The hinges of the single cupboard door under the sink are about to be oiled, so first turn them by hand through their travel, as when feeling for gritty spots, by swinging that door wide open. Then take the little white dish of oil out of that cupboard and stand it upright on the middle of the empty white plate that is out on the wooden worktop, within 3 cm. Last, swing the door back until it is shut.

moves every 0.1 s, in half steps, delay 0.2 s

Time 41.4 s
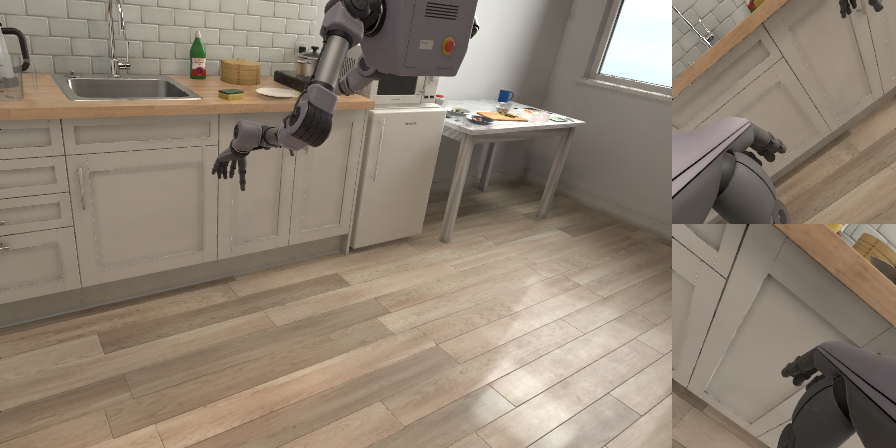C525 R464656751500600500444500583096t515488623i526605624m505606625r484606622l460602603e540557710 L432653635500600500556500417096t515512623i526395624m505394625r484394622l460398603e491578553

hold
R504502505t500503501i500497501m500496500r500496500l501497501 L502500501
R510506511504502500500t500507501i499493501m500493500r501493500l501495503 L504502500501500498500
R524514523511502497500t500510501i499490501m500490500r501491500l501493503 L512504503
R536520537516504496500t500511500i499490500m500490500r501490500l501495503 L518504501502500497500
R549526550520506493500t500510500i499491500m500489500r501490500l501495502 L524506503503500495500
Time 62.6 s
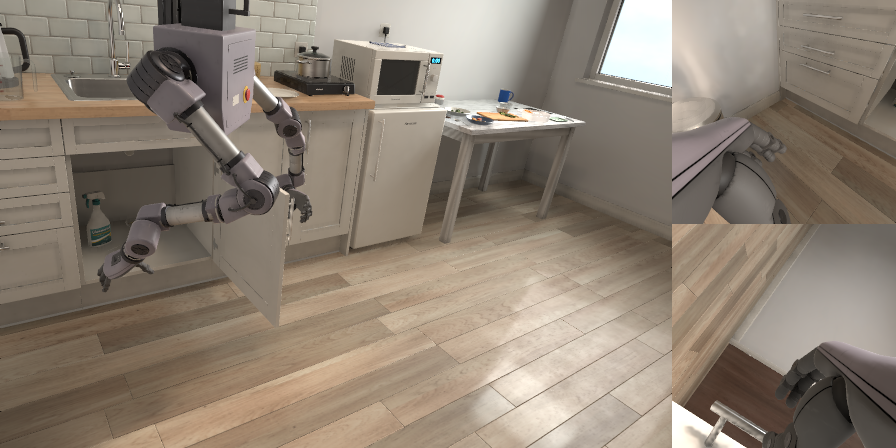C525 R483697671487517402599503487034t515522624i523571625m505572626r487572622l467572609e468612691 L372700549508586551597481516096t515512623i526395624m505394625r484394622l460398603e464618532

R487496530506490501500 L499496455493464500500
R487494530506488501500 L498494460495466501500
R486492531506488501500 L501492466498468503500
R485490533506488501500 L502492473501470505500
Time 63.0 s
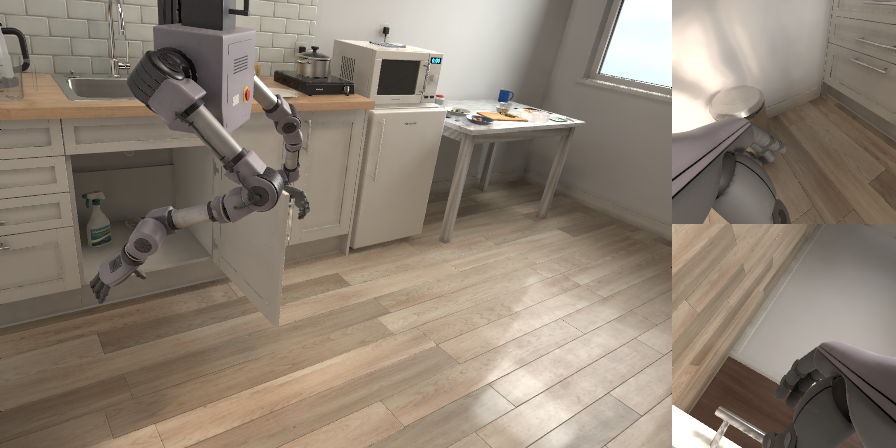C525 R481696677494522403600504495034t515522624i523571625m505572626r487572622l467572609e466609695 L370700538495588547588482543096t515512623i526395624m505394625r484394622l460398603e467615532

R487490534504490500500 L505492480503472506500
R488490532504490500500 L505490484506474506500
R488490528503492502500 L506492490506480506500
R492492521502494501500 L505494491504486505500
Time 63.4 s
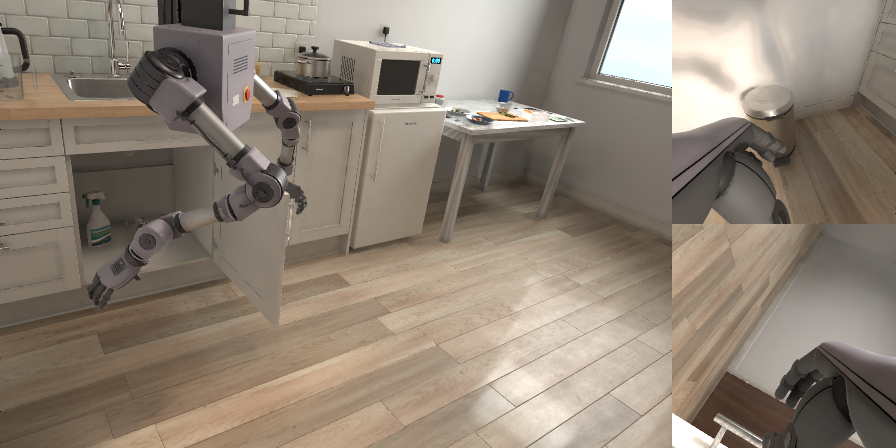C525 R478694685502526404600504504034t515522624i523571625m505572626r487572622l467572609e465606700 L370698533482587546577484561096t515512623i526395624m505394625r484394622l460398603e469612532

R496496514502496501500 L503496495505492503500
R497498505 L501498498503496502500
R500500500500498500500
R500500500
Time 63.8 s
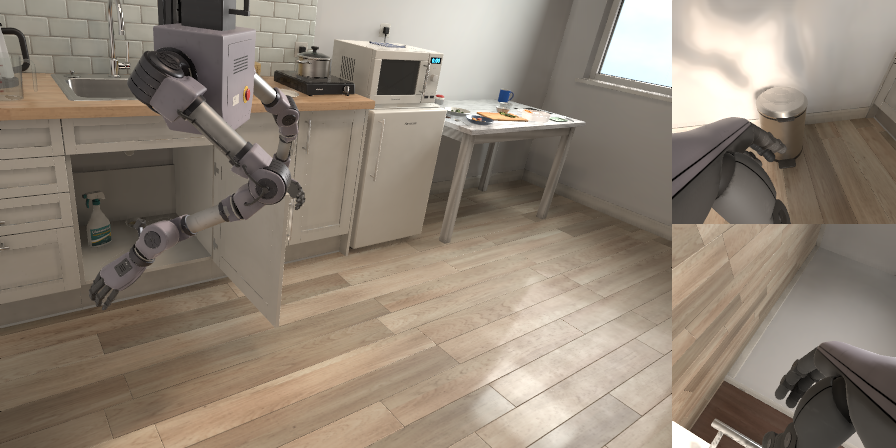C525 R477693689506528404600505508034t515522624i523571625m505572626r487572622l467572609e464605702 L371696531475584547572483567096t515512623i526395624m505394625r484394622l460398603e470611532

hold
hold
B501499497
B504496488
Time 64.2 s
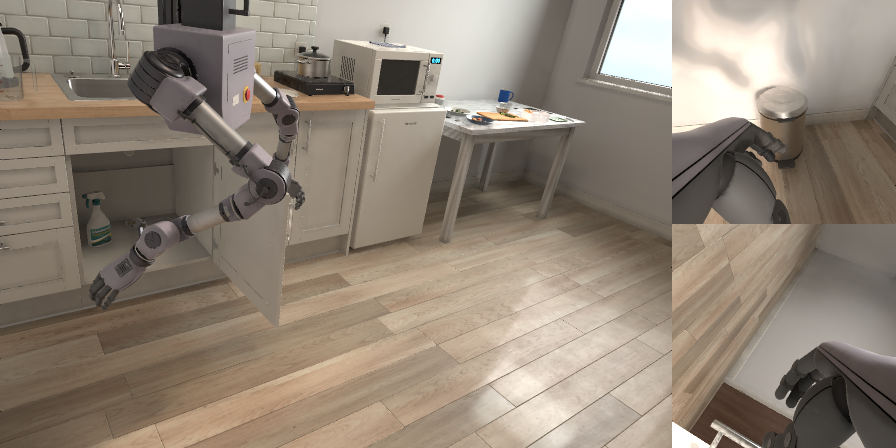C525 R477693689507528404599505509034t515522624i523571625m505572626r487572622l467572609e464605702 L371696531475584547572484568096t515512623i526395624m505394625r484394622l460398603e470611532

B508491475
B513486462
B517483451
B520480442
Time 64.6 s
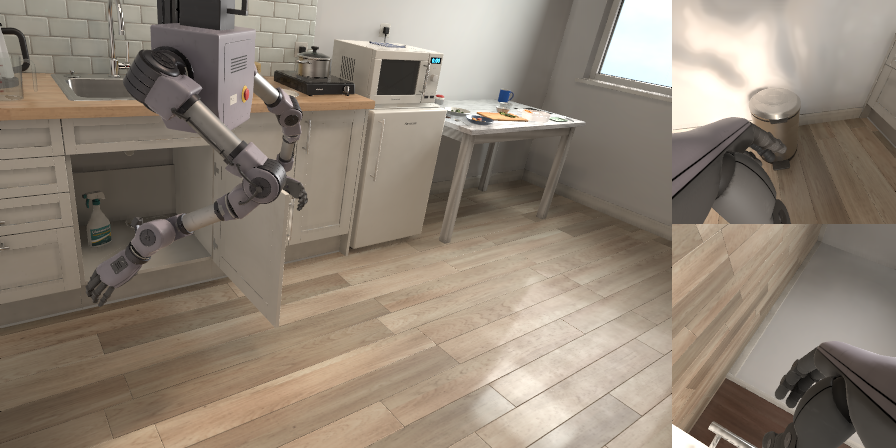C525 R481693688500528404600505502034t515522624i523571625m505572626r487572622l467572609e469605702 L364696539478584549576484562096t515512623i526395624m505394625r484394622l460398603e463611533

B523476434
B525474428
B525473425
B525473424
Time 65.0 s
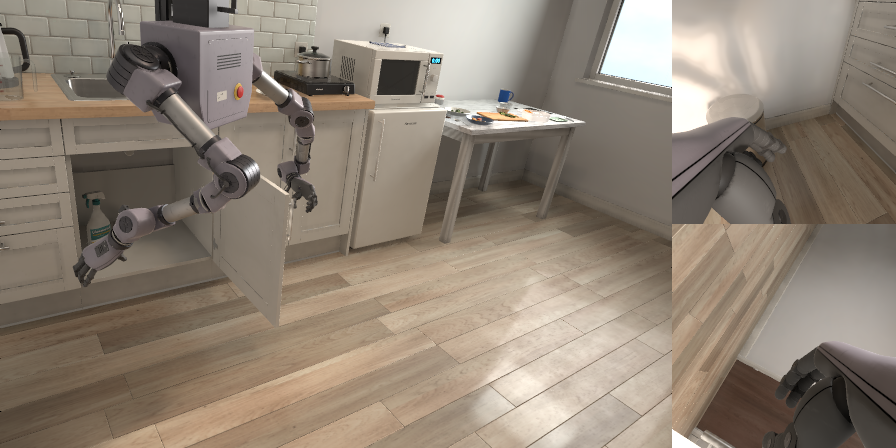C525 R491693686482528406598505483034t515522624i523571625m505572626r487572622l467572609e482605702 L348696562488584552587484547096t515512623i526395624m505394625r484394622l460398603e444611537

B525473426
B523476432
L501500498 B521478437
B518481446
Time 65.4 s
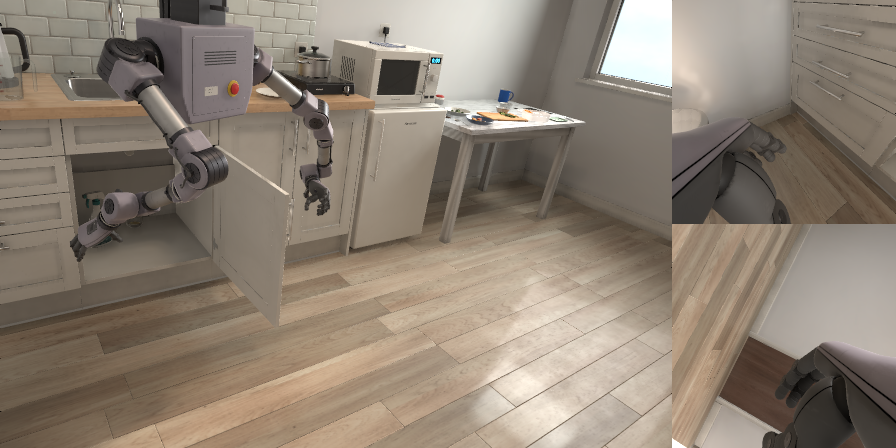C525 R502693681461528412592505461034t515522624i523571625m505572626r487572622l467572609e497605699 L335696592500584554595484526096t515512623i526395624m505394625r484394622l460398603e423611546

B515485457
B511489469
B506493481
B503498492
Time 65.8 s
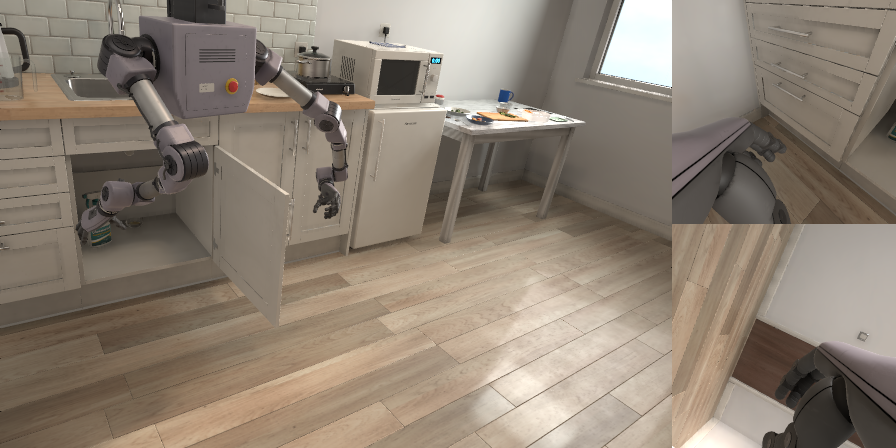C525 R509693677450528418586505449034t515522624i523571625m505572626r487572622l467572609e506605695 L331696612507584553598484513096t515512623i526395624m505394625r484394622l460398603e412611554

B504500491
B509499481
B516498467
B522497454
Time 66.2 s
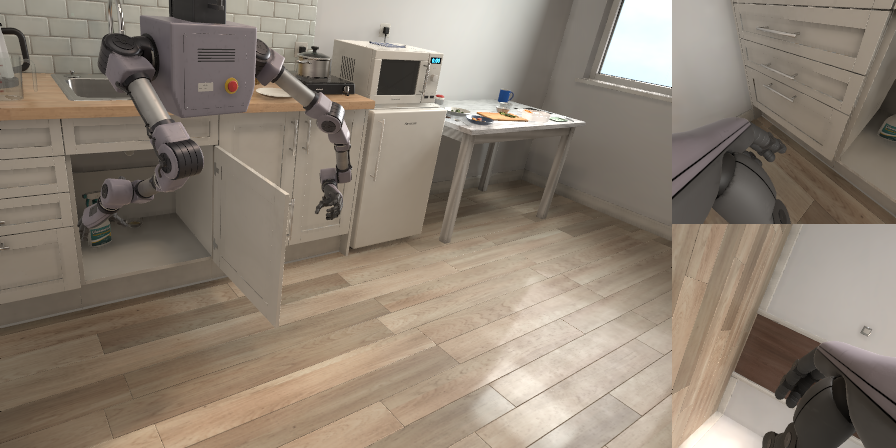C525 R509693674446528420584505445034t515522624i523571625m505572626r487572622l467572609e507605693 L329696616509585553598484509096t515512623i526395624m505394625r484394622l460398603e407611556

B527496444
B531495436
B534495429
B536494425
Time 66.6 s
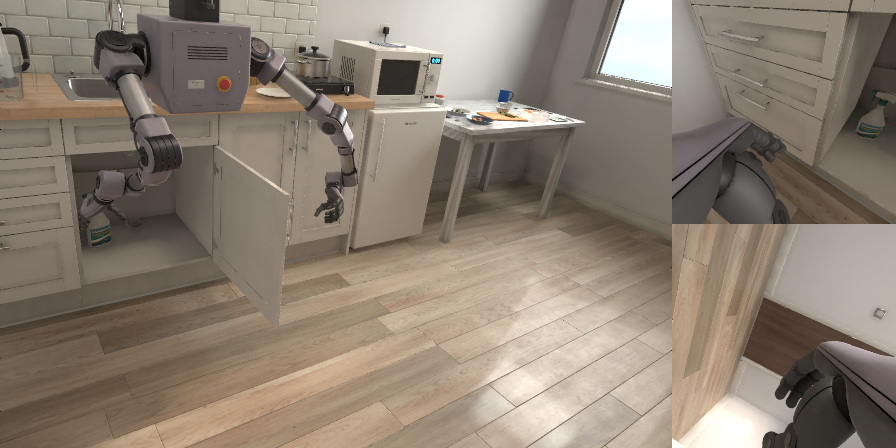C525 R508693666434528430574505433034t515522624i523571625m505572626r487572622l467572609e509605685 L321696638518584551598484493096t515512623i526395624m505394625r484394622l460398603e389611565

B536494425
B535494424
B534495428
B531495434
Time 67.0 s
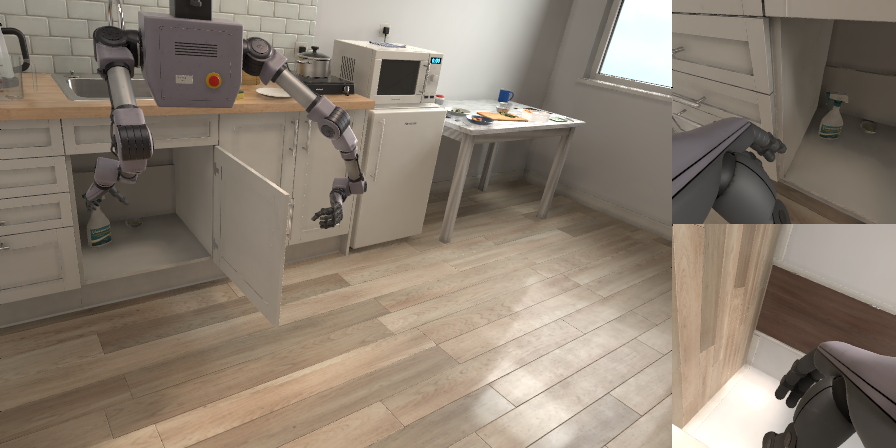C525 R505693655420528447557505418034t515522624i523571625m505572626r487572622l467572609e510605672 L316696670529584545594484471096t515512623i526395624m505394625r484394622l460398603e365611584

B527496442
B524496450
B519497461
B513498473
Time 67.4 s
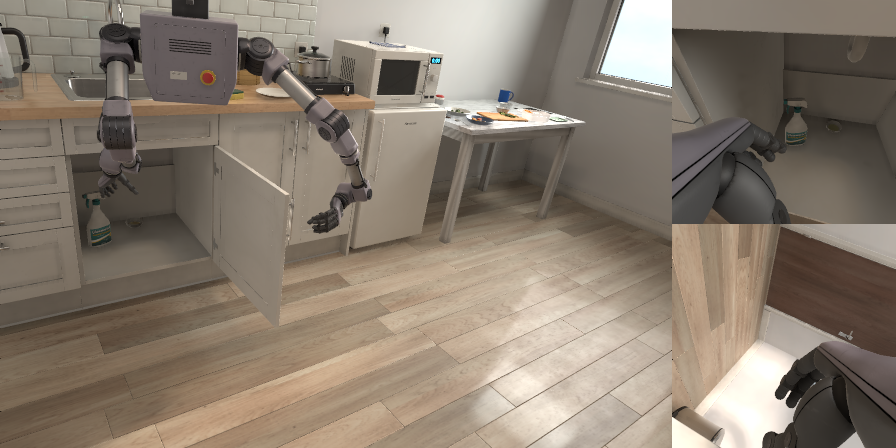C525 R501693647412528462541505409034t515522624i523571625m505572626r487572622l467572609e509605663 L317696695536584539587484454096t515512623i526395624m505394625r484394622l460398603e350611602

B506500486
hold
hold
hold
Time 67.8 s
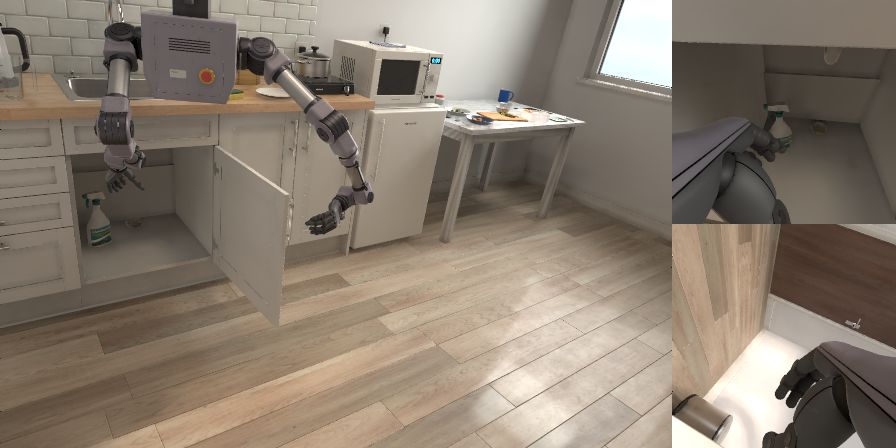C525 R499693645410528467536505407034t515522624i523571625m505572626r487572622l467572609e508605660 L319696703538584537585484450096t515512623i526395624m505394625r484394622l460398603e347611607

hold
hold
hold
hold
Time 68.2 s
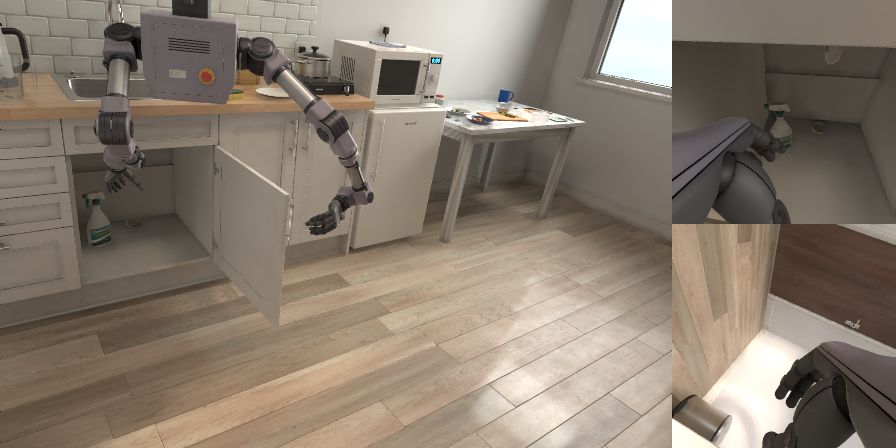C525 R499693645410528467536505407034t515522624i523571625m505572626r487572622l467572609e508605660 L319696703538584537585484450096t515512623i526395624m505394625r484394622l460398603e347611607

R500502500 L500502500
R500508500e500508500 L500508500e500508500
R500516500e500516500 L500516500e500518500
R500526500e501524498 L500526500e500526500
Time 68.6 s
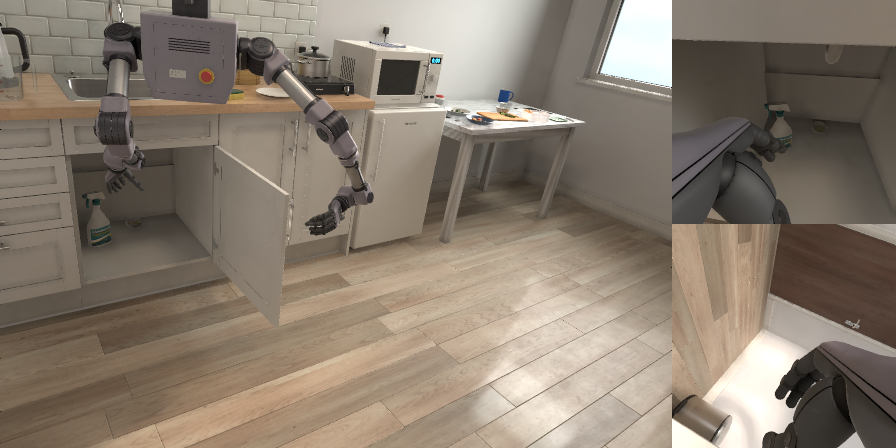C525 R499694644410528467536505407034t515522624i523571625m505572626r487572622l467572609e508606660 L319697702538584537585484450096t515512623i526395624m505394625r484394622l460398603e347612607

R500532500e500532500 L500532500e500534500
R500540500e500540500 L500540500e500540500
R500546500e497546501 L500546500e499544502
R500552500e494554503 L500552500e498546503
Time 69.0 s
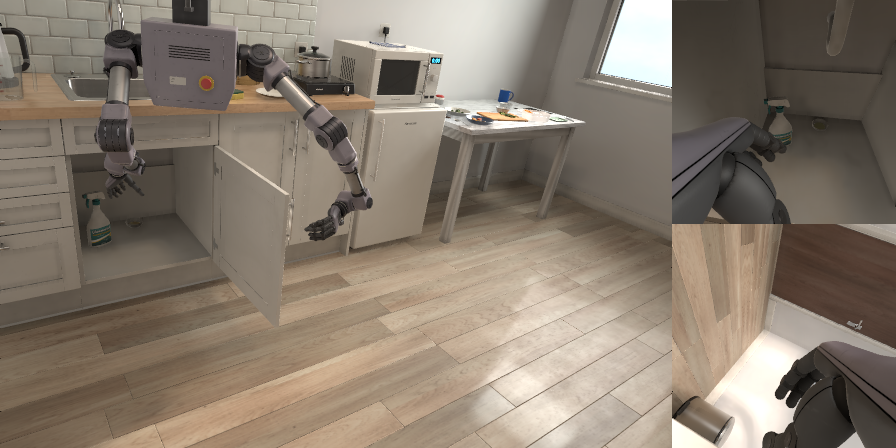C525 R499701644410528467536505407034t515522624i523571625m505572626r487572622l467572609e508613660 L319704702538584537585484450096t515512623i526395624m505394625r484394622l460398603e347619607

R500548500e496548502 L500546500e499544502
R499542502e500542500 L499542502e500542500
R500542500e500542500 L500542500e500542500
R500542500e500542500 L500542500e500540500
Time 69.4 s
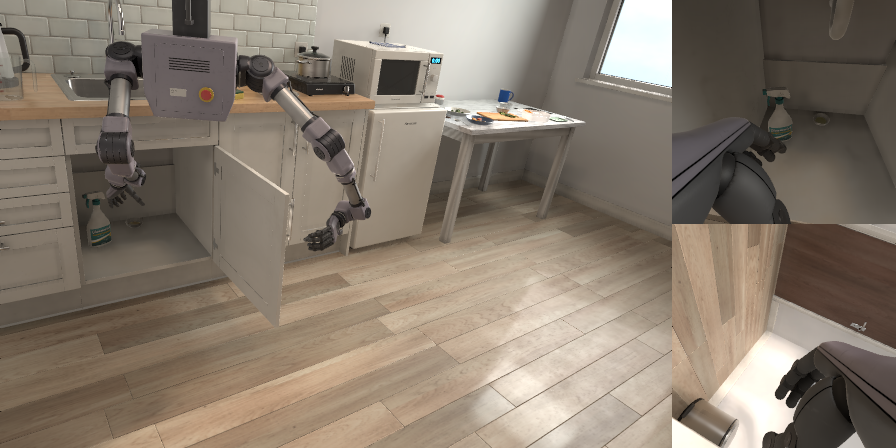C525 R499711644410528467536505407034t515522624i523571625m505572626r487572622l467572609e507623661 L318715702538584537585484450096t515512623i526395624m505394625r484394622l460398603e346629608

R500540500e501540498 L500540500e500540500
R500540500e501540498 L500540500e500540500
R500538500e501538498 L500538500e501540498
R500542500e500542500 L500540500e500540500
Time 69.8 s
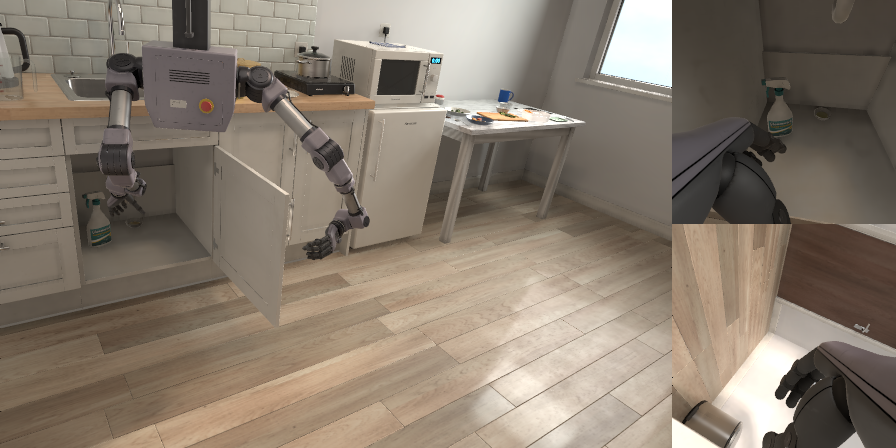C525 R499720644410528467536505407034t515522624i523571625m505572626r487572622l467572609e507632661 L318724702538584537585484450096t515512623i526395624m505394625r484394622l460398603e346638608

R500542500e500540500 L500540500e500540500
R500542500e500542500 L500544500e500542500
R500540500e501540498 L500542500e500542500
R500538500e501538498 L500538500e501540498
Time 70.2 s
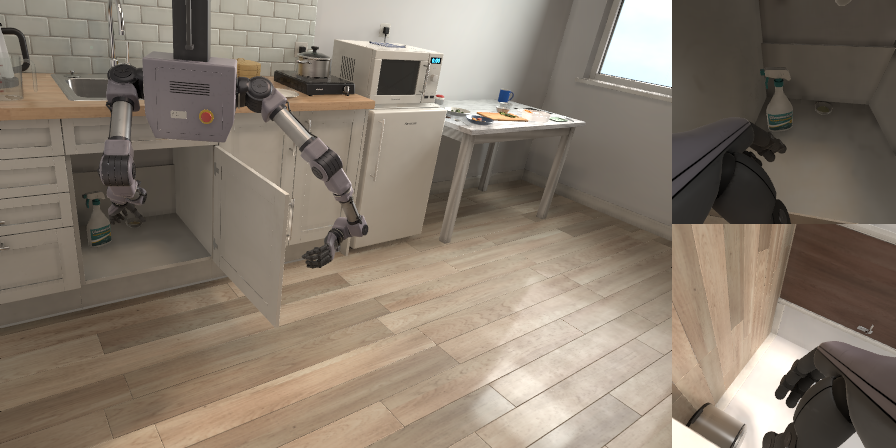C525 R499730644410528467536505407034t515522624i523571625m505572626r487572622l467572609e507642661 L318733702538584537585484450096t515512623i526395624m505394625r484394622l460398603e346647608

R500542500e500542500 L500542500e500542500
R500544500e499544502 L500542500e500542500
R500540500e500540500 L500540500e500540500
R500540500e500540500 L500540500e500540500
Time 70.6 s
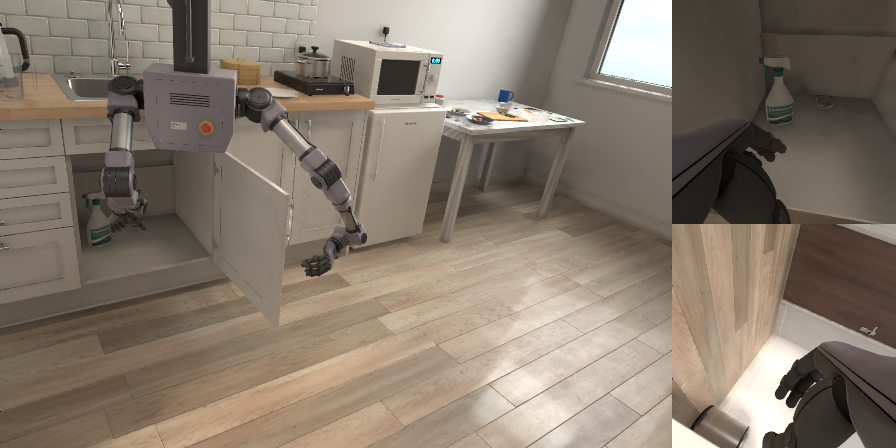C525 R499739644410528467536505407034t515522624i523571625m505572626r487572622l467572609e507651661 L319742702538584537585484450096t515512623i526395624m505394625r484394622l460398603e346656608

R501542498e500542500 L500542500e500542500
R500540500e500540500 L500540500e500542500
R500540500e501538498 L500540500e500540500
R500542500e500540500 L500542500e500542500
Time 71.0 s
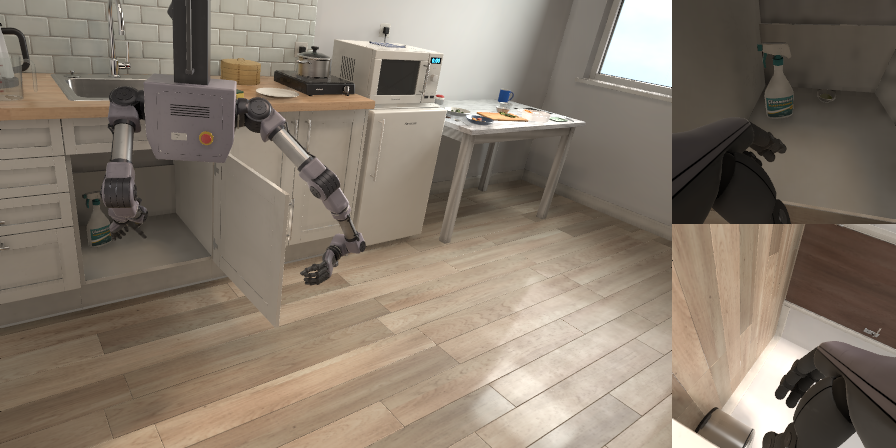C525 R499748644410528467536505407034t515522624i523571625m505572626r487572622l467572609e507660661 L318751702538584537585484450096t515512623i526395624m505394625r484394622l460398603e346665608

R500540500e500540500 L500540500e500540500
R500540500e500540500 L500540500e500540500
R500538500e501538498 L500538500e500540500
R500540500e500540500 L500540500e500542500
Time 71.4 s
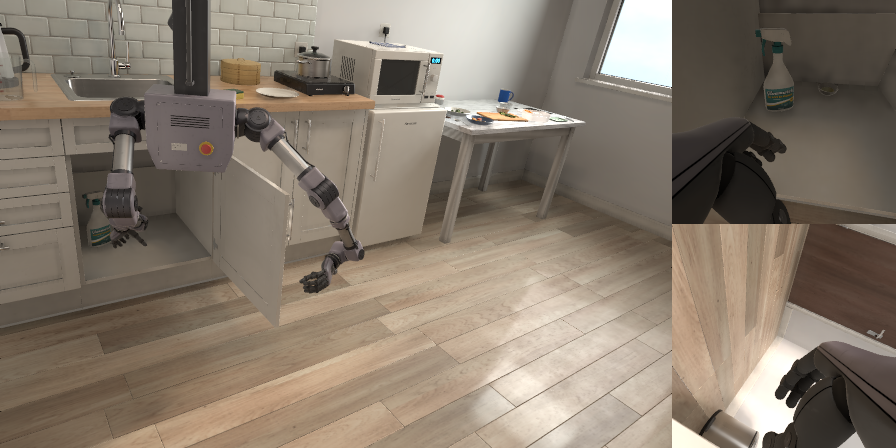C525 R499756644410528467536505407034t515522624i523571625m505572626r487572622l467572609e507668661 L319760702538584537585484450096t515512623i526395624m505394625r484394622l460398603e346673608

R500538500e501538498 L500538500e501540498
R500532500e505532496 L500532500e502536497
R500526500e508524495 L500526500e502532497
R500516500e504514498 L500516500e501518498
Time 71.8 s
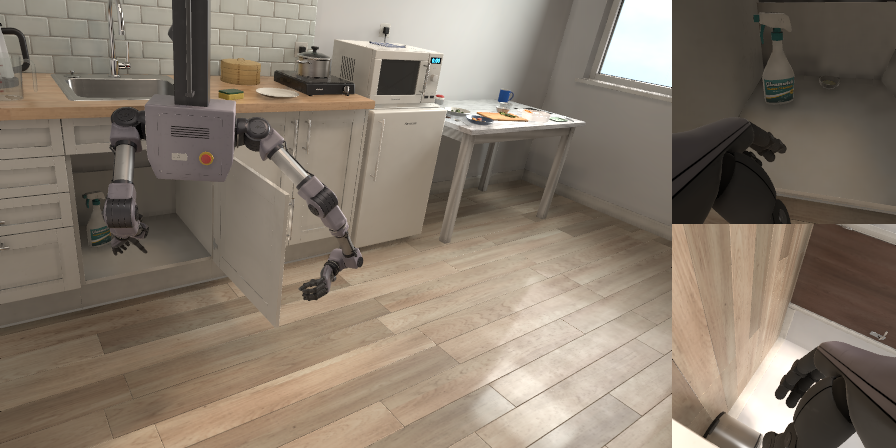C525 R499765644410528467536505407034t515522624i523571625m505572626r487572622l467572609e507677660 L318768703538584537585484450096t515512623i526395624m505394625r484394622l460398603e347682607

hold
hold
L500502500
hold
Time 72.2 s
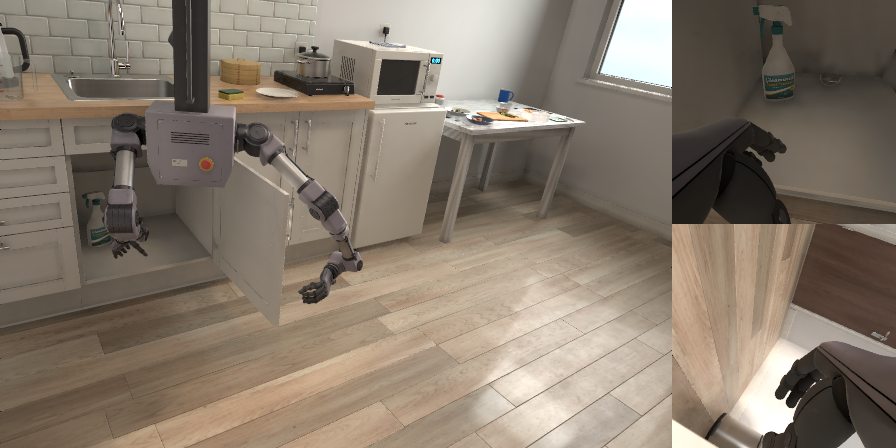C525 R499766644410528467536505407034t515522624i523571625m505572626r487572622l467572609e508678660 L318770703538584537585484450096t515512623i526395624m505394625r484394622l460398603e347685607

hold
L498504511502502501500
L496508523502502504500
L490512545503504506500
L484516570504506509500
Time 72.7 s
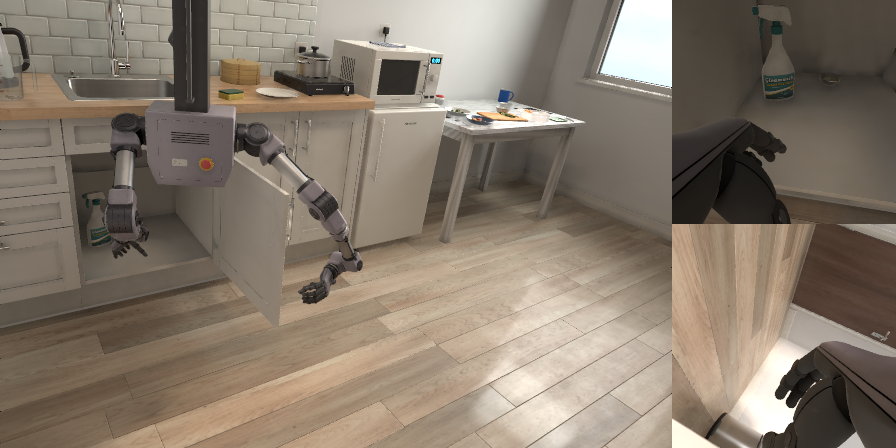C525 R499767644410528467536505407034t515522624i523571625m505572626r487572622l467572609e508678660 L318771704538584538585485449096t515512623i526395624m505394625r484394622l460398603e346686609

L479520595506510513500
L475522610507512516500
L470524622506512517500
L467526622502510520500
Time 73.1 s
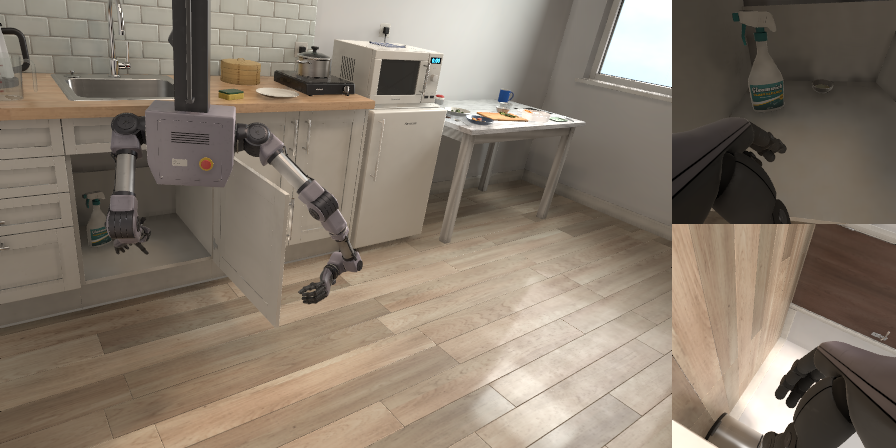C525 R499767644410528467536505407034t515522624i523571625m505572626r487572622l467572609e508678660 L315775720534586539582493444096t515512623i526395624m505394625r484394622l460398603e343699621

L467526620499510521500
L466524621497510521500
L465520619495510520500
L462518619492510521500
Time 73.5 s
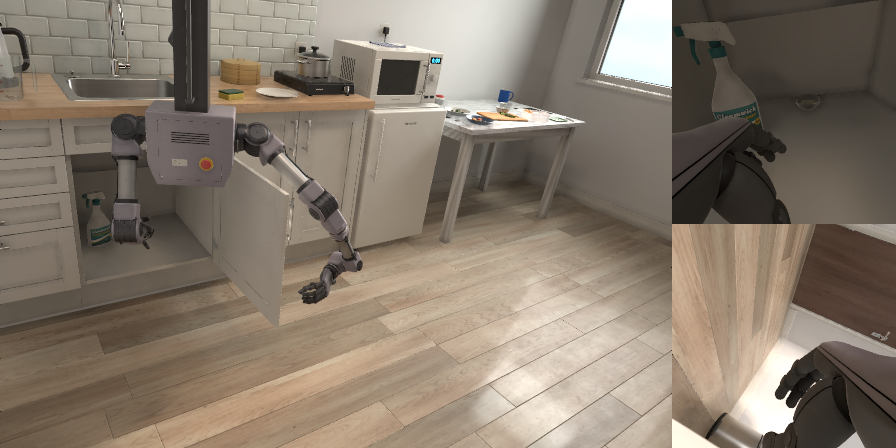C525 R499767644410528467536505407034t515522624i523571625m505572626r487572622l467572609e508678660 L307781747524589538577506437096t515512623i526395624m505394625r484394622l460398603e337713644

L462514619491510520500
L460510623490510522500
L460504623487510522500
L462500619483512520500
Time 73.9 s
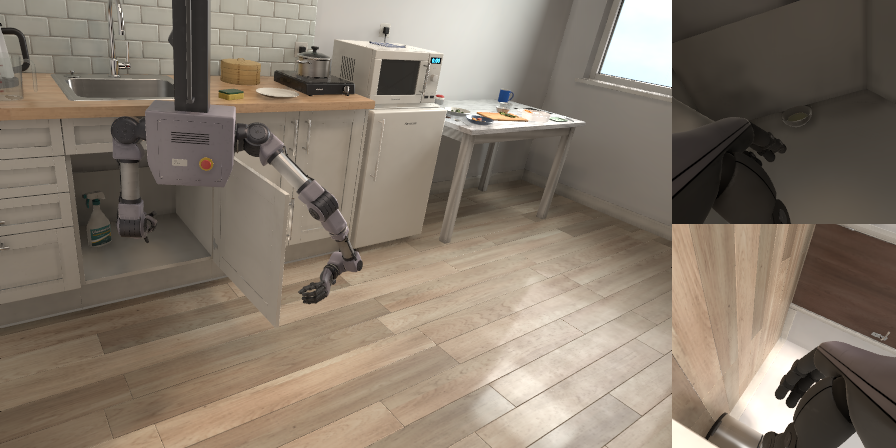C525 R499767644410528467536505407034t515522624i523571625m505572626r487572622l467572609e508678660 L299785773513594531571513430096t515512623i526395624m505394625r484394622l460398603e331718671

L465496611482512519500
L467494596481512517500
L474496573480510514500
L483498548482508510500
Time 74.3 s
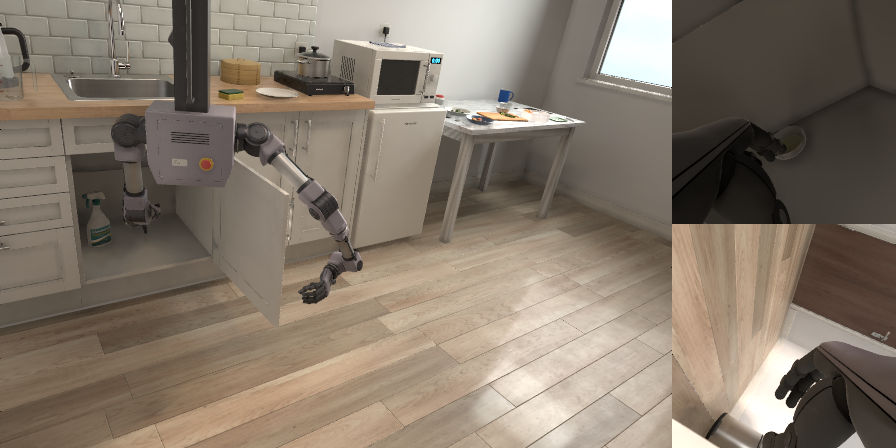C525 R499767645410528467536505407034t515522624i523571625m505572626r487572622l467572609e508678660 L290785798500598518562514423096t515512623i526395624m505394625r484394622l460398603e326713701

L491500527487506506500
L496500514494504503500
L499500506496502502500
hold
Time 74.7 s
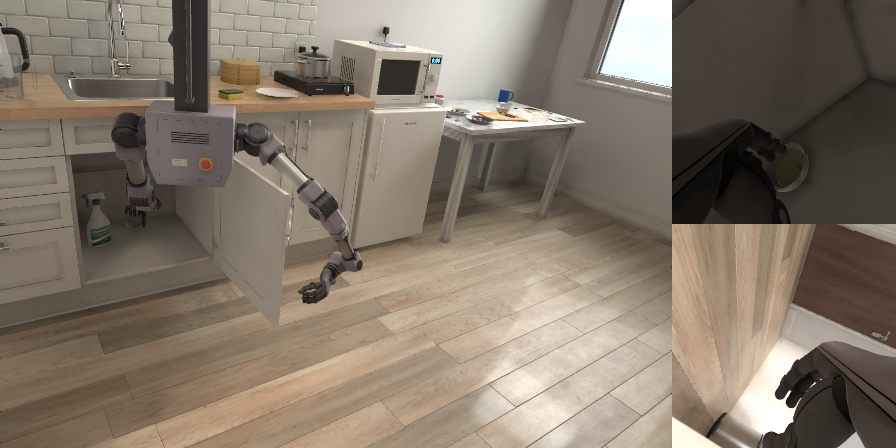C525 R499767645410528467536505407034t515522624i523571625m505572626r487572622l467572609e508678660 L286784808495600506556508418096t515512623i526395624m505394625r484394622l460398603e324708713

hold
hold
L499504497
L499510497501502498500
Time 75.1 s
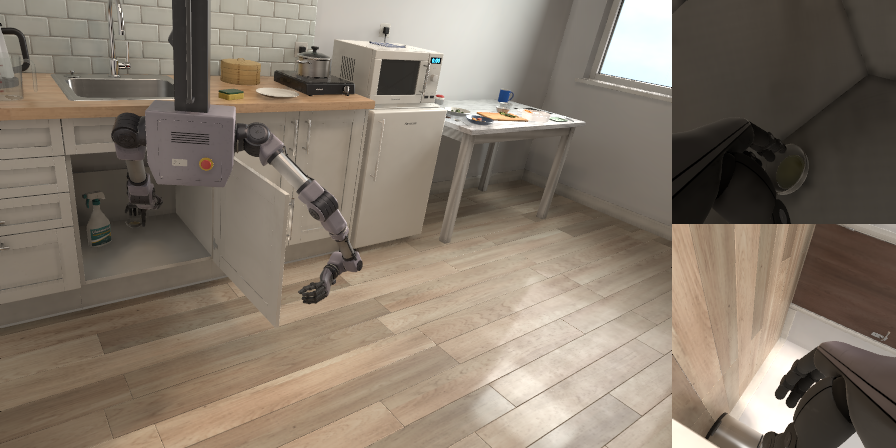C525 R499767644410528467536505407034t515522624i523571625m505572626r487572622l467572609e508678660 L286784809494600505556508417096t515512623i526395624m505394625r484394622l460398603e324708714

L498518496501504498500
L495524497502506497500
L493532496502506497500
L494536494504506498500
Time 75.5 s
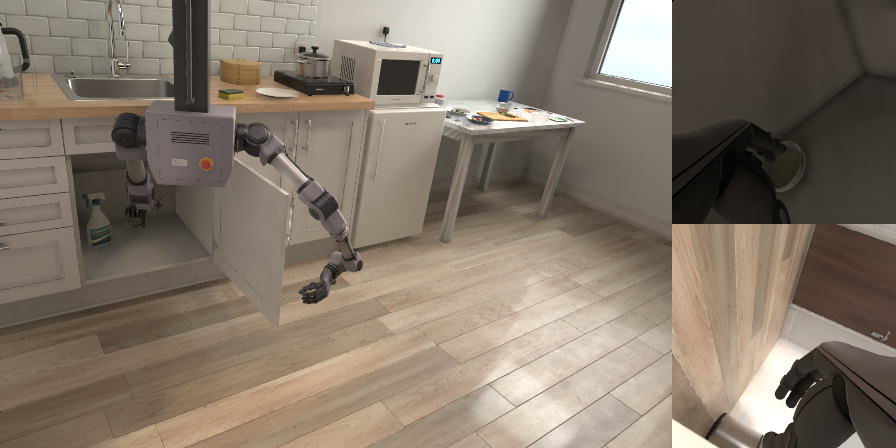C525 R499767644410528467536505407034t515522624i523571625m505572626r487572622l467572609e508678660 L286789808496600506553508416096t515512623i526395624m505394625r484394622l460398603e323707715

L497530494504506498500
L501524491501506498500
L503514490501504498500
L505508487
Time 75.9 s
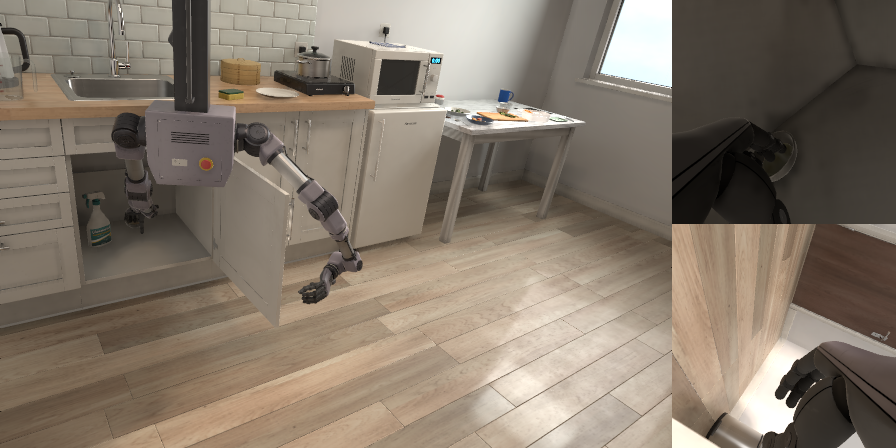C525 R499767644410528467536505407034t515522624i523571625m505572626r487572622l467572609e508678660 L285795806497600508550508414096t515512623i526395624m505394625r484394622l460398603e321705718

L508504482
L513502478
L516500472
L518500469
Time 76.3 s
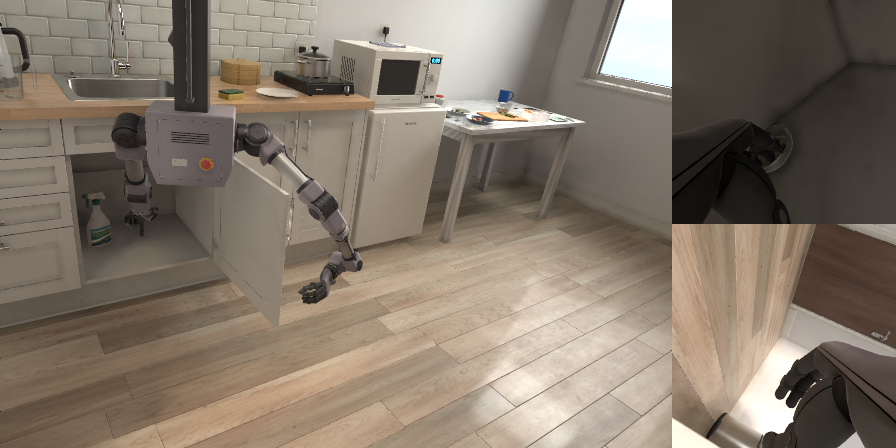C525 R499767644410528467536505407034t515522624i523571625m505572626r487572622l467572609e508678660 L287796803498600509549508413096t515512623i526394624m505394625r484394622l460398603e322708713

L519500467
L520500466
L520500466
L519502465
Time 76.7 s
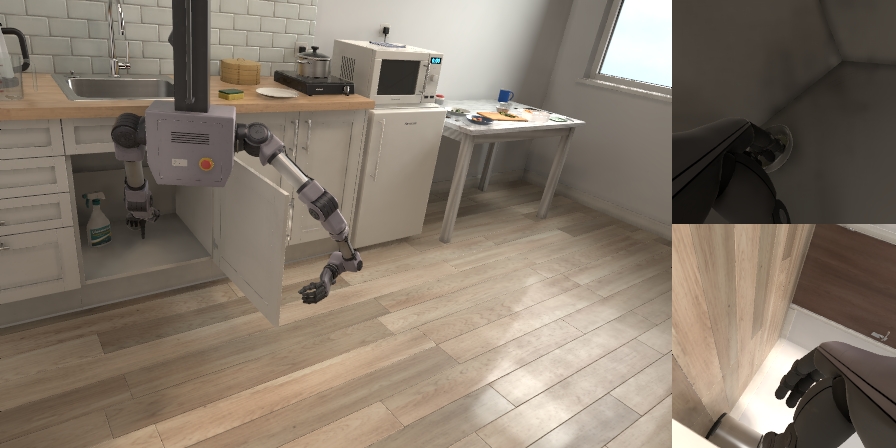C525 R499767644410528467536505407034t515522624i523571625m505572626r487572622l467572609e508678660 L291795796498600509549508413096t515512623i526394624m505394625r484394622l460398603e325713702

L519502467
L519502467
L518500469
L515500474
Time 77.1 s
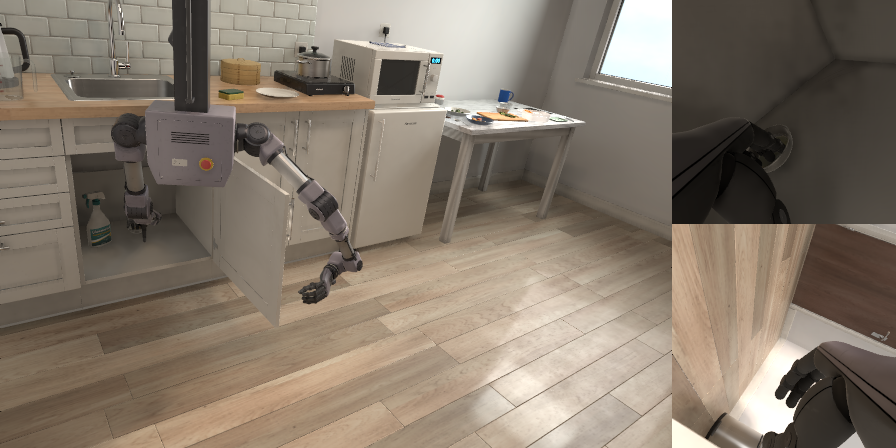C525 R499767644410528467536505407034t515522624i523571625m505572626r487572622l467572609e508678660 L295795789498600508549508413096t515512623i526394624m505394625r484393622l460398603e329716693

L509500484
L502498497
L496490507
L491482516
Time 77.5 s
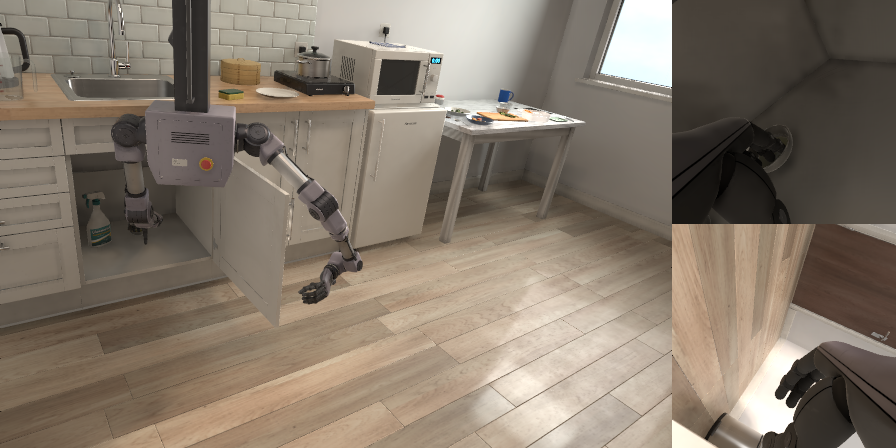C525 R499767644410528467536505407034t515522624i523571625m505572626r487572622l467572609e508678660 L297795785498600508549508413096t515512623i526394624m505394625r484393622l460398603e330717689

L483474525
L477472531497496501500
L468472542495494501500
L464476549494492503500
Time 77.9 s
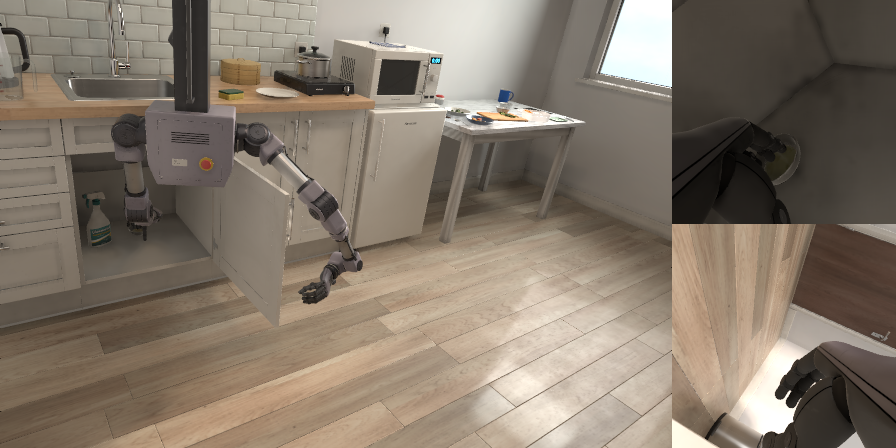C525 R499767644410528467536505407034t515522624i523571625m505572626r487572622l467572609e508678660 L294791789498600508550508414096t515512623i526394624m505394625r484393622l460398603e329716692

L464478549495492504500
L470482543496492502500
L479490527497494501500
L486494515497496501500
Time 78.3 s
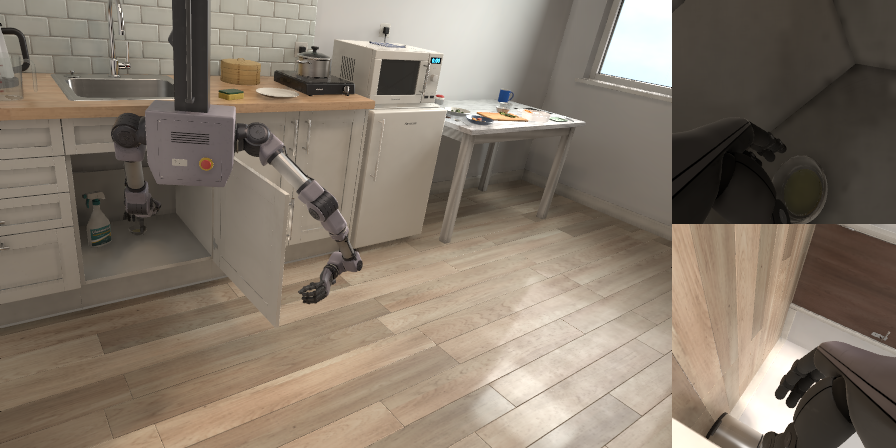C525 R499767645410528467536505407034t515522624i523571625m505572626r487572622l467572609e508678660 L287786799496600504555506417096t515512623i526394624m505394625r484393622l460398603e325712704

L494498506
hold
hold
hold
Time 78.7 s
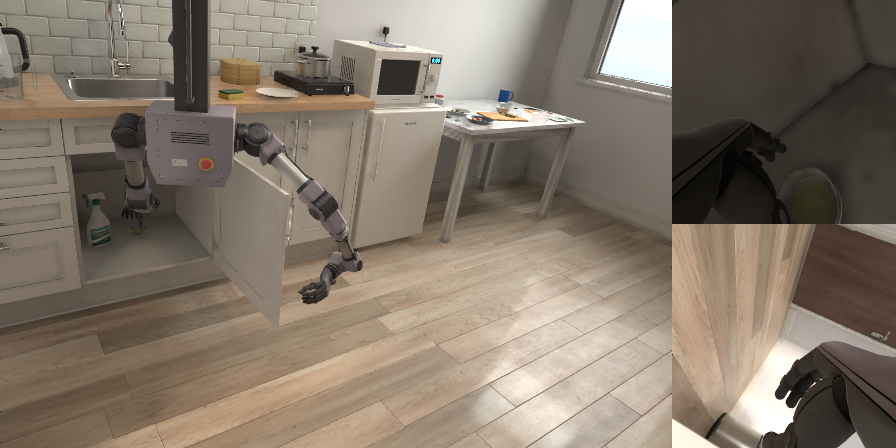C525 R499767644410528467536505407034t515522624i523571625m505572626r487572622l467572609e508678660 L285785802495600502557505418096t515512623i526394624m505394625r484393622l460398603e324711708

L500504500
L500508500
L500514500500498500500
L500522500
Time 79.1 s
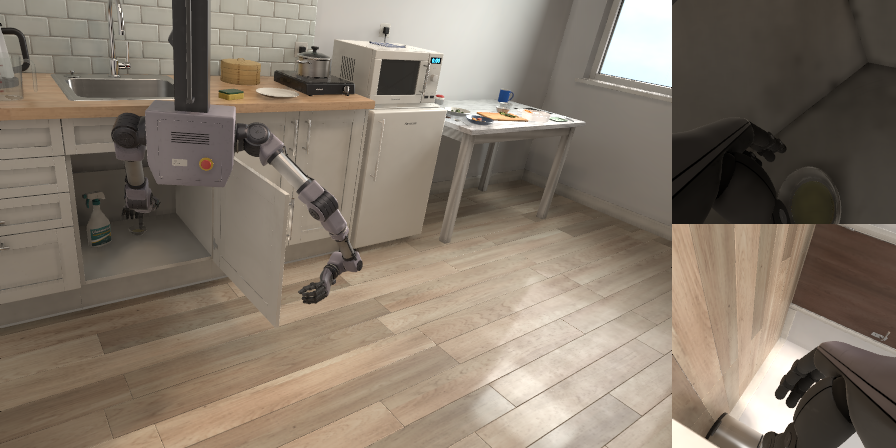C525 R499767644410528467536505407034t515522624i523571625m505572626r487572622l467572609e508678660 L285786802495600502557505418096t515512623i526394624m505394625r484393622l460398603e324710708

L502528501499500502500
L500534500499504502500
L500532500500508500500
L497526501500508500500
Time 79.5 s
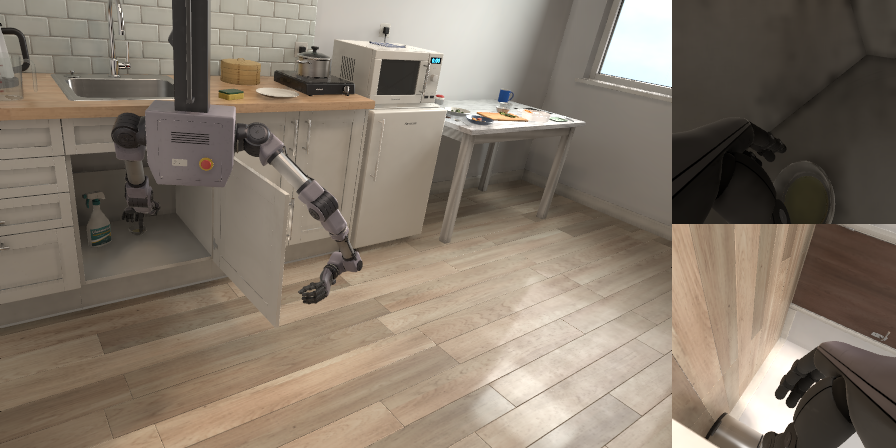C525 R499767644410528467536505407034t515522624i523571625m505572626r487572622l467572609e508678660 L285793802495600502556505417096t515512623i526394624m505394625r484393622l460398603e323709712

L500518500500506500500
L500510500501504498500
L501506498
L500502500500502500500
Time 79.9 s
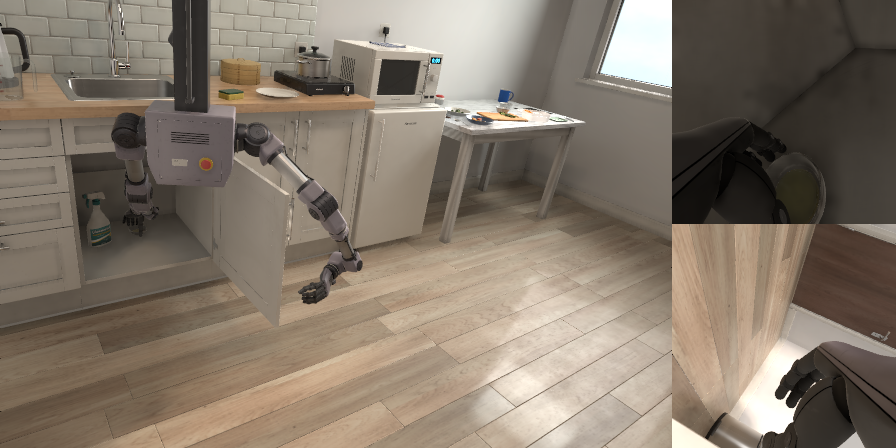C525 R499767644410528467536505407034t515522624i523571625m505572626r487572622l467572609e508678660 L285796802495600502552504415096t515512623i526394624m505394625r484393622l460398603e322707715

hold
hold
Lt500499501i500502501m500502500r500502500l500501501
Lt500496501i500505501m500505500r500505500l501503502
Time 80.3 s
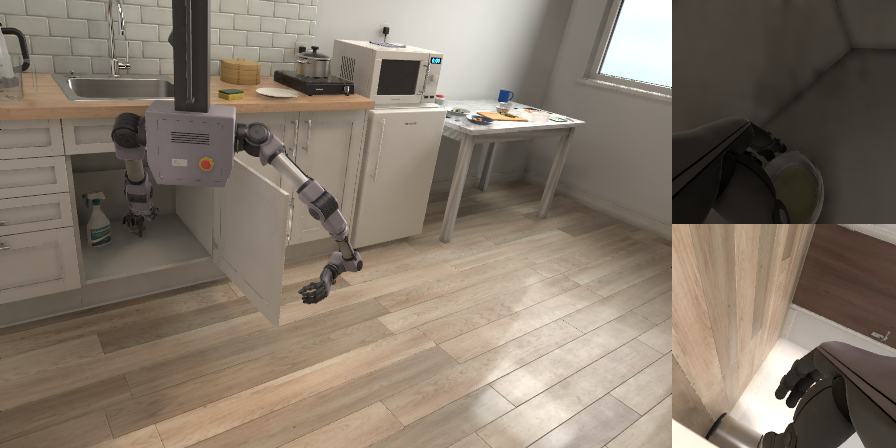C525 R499767644410528467536505407034t515522624i523571625m505572626r487572622l467572609e508678660 L285796802495600502551504414096t515512623i526394624m505394625r484393622l460398603e322707715

Lt500496501m500505500r500505500
Lt500496501i500505500m500505500r500505500l501503501
Lt500494500i500505500m500505500r500505500l501504502
Li500505500m500505500r500505500l501505502
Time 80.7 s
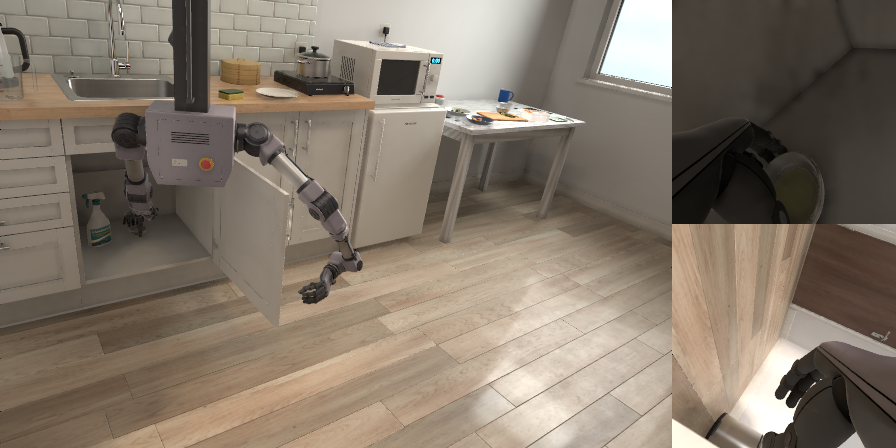C525 R499767644410528467536505407034t515522624i523571625m505572626r487572622l467572609e508678660 L285796802495600502551504414093t515508624i525400625m505399625r484399622l461402605e322707715

Lt500496500i500505500m500505500r500505500l501505502
Lt500495500i500505500m500505500r500505500l501503501
Lt500494500i500505500m500505500r500505500l500502501
Lt500499500i500501500m500505500r500505500l501504501
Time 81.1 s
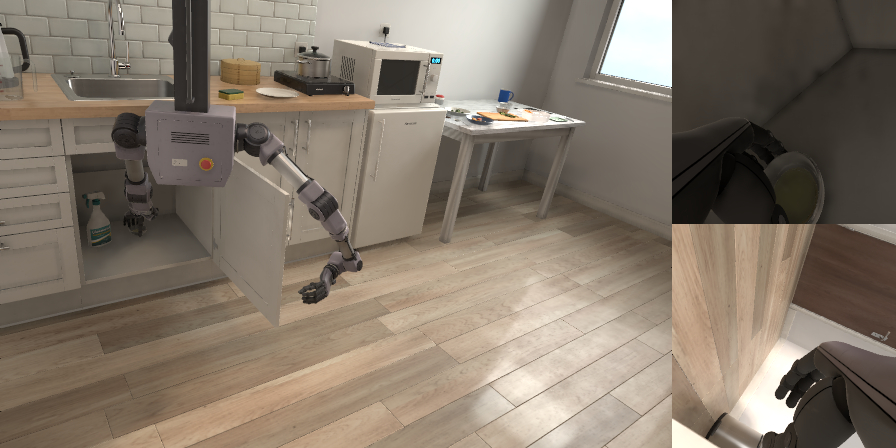C525 R499767644410528467536505407034t515522624i523571625m505572626r487572622l467572609e508678660 L285796802495600502551504414080t515502624i525407625m505406625r485406622l463409608e322707715

Lm500505500r500505500l502507501
Lt500491501i500504501m500501500r500505500l501503501
Lt500481501i499509501m500502500
Lt501474500i499512500m500504500
